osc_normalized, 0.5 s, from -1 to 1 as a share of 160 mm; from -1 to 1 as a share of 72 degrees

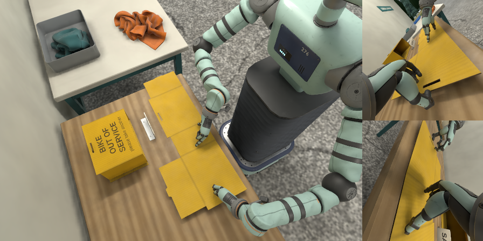R 484 1 10, 35 -24 -91, 59 81 2, 62, tips 11 -12 102, 12 89 104, 5 37 63. L 535 271 23, 5 -13 -99, -35 93 -14, 25, tips 12 -13 92, 13 -63 91, 5 -37 63. Base. Camera 695 335 924, -17 -42 -89, -89 46 -5

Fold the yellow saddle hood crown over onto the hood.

[0.000, 0.000, 0.000, 0.000, 0.000, 0.000, -0.17, 0.017, 0.014, 0.001, 0.007, 0.000, 0.000, 0.000, 0.000, 0.000, -0.001, -0.117, 0.391, 0.089, 0.032, -0.003, 0.76, 0.010, -0.015, -0.008, 0.000, 0.000, 0.000, 0.000, 0.000, 0.000, 0.000, 0.000, 0.000]
